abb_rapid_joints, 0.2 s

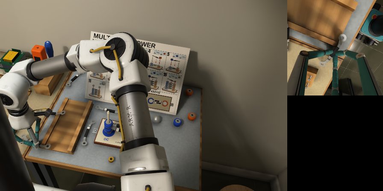R joints 118 -16 -115 88 -65 61 98, 351 254 32, 0 1 -100, -99 11 0, 4, tips 0 -14 199, 3 4 198, -6 4 198. Torso joints 270. Base. Camera -75 -163 870, 67 5 -74, 17 -98 9
MoveAbsJ [118.2,-15.6,-115.3,87.6,-64.8,61.0,98.3], vmax, fine, tool0;
g_MoveTo 4.4;
Set_thumb [0.0,-13.6,198.7];
Set_index [2.6,4.4,198.2];
Set_middle [-6.0,3.7,197.6];
Set_torso [270.3];
Set_base [0.0,0.0,0.0];

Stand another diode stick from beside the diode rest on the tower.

MoveAbsJ [121.6,-4.6,-114.0,96.6,-65.6,61.3,95.1], vmax, fine, tool0;
g_MoveTo 5.6;
Set_thumb [0.0,2.1,193.1];
Set_index [-13.6,-8.2,189.2];
Set_middle [8.9,-5.4,190.4];
